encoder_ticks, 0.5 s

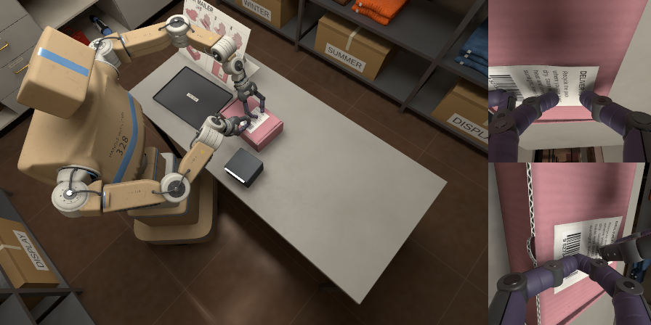R joints 68 -6 -64 64 -51 -42 82, 533 103 81, 50 45 -74, 55 49 67, 0, tips 0 0 140, 0 10 146. L joints 90 24 -90 65 -57 2 -7, 588 156 91, 36 -37 -86, 74 68 1, 20, tips 0 18 146, 0 -19 147. Torso joints 457. Base. Camera 595 -535 1125, -7 41 -91, 100 -3 -9
2820,1980,1318,2774,1468,1574,2986,0,0,0,140,0,10,146,3072,2324,1022,2784,1394,2069,1967,20,0,18,146,0,-19,147,457,0,0,2048

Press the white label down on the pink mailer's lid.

2816,1977,1311,2756,1478,1582,2976,0,0,-8,143,0,9,146,3064,2315,1018,2762,1390,2085,1962,22,0,19,146,0,-19,146,457,0,0,2048
